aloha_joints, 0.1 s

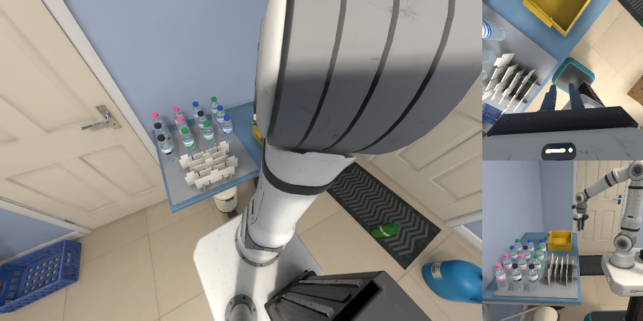R joints 37 -7 130 0 57 13, 316 -195 247, 0 0 -100, -77 -63 0, 24. Torso joints 529. Base. Camera -13 113 692, 52 -30 -80, -50 -86 0
[0.650, -0.118, 2.267, -0.003, 0.989, 0.235, 0.22, 0.529, 0.000, 0.000, 0.000]

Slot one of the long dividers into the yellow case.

[0.493, -0.112, 2.307, 0.006, 0.942, 0.562, 0.22, 0.529, 0.000, 0.000, 0.000]
